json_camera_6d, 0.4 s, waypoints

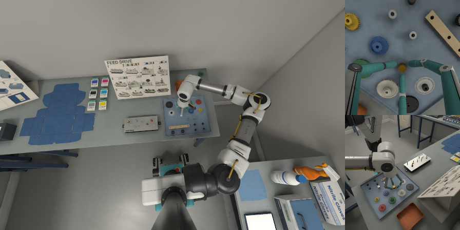R 72 -29 1044, 0 36 93, -94 31 -12, 30, tips 0 -21 199, 18 11 200, -19 11 200. Base. Camera 1788, 0 -36 -93
{"arm": {"position": [0.072, -0.029, 1.044], "rotation": [0.338, 0.879, -0.338, -0.941, 0.315, -0.122], "gripper": 0.030, "thumb": [0.000, -0.021, 0.199], "index": [0.018, 0.011, 0.200], "middle": [-0.019, 0.011, 0.200]}, "base": [0.000, 0.000, 0.000]}

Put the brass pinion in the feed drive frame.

{"arm": {"position": [0.072, -0.027, 1.047], "rotation": [0.338, 0.879, -0.337, -0.941, 0.315, -0.123], "gripper": 0.024, "thumb": [0.000, -0.018, 0.199], "index": [0.015, 0.008, 0.199], "middle": [-0.015, 0.008, 0.200]}, "base": [0.000, 0.000, 0.000]}
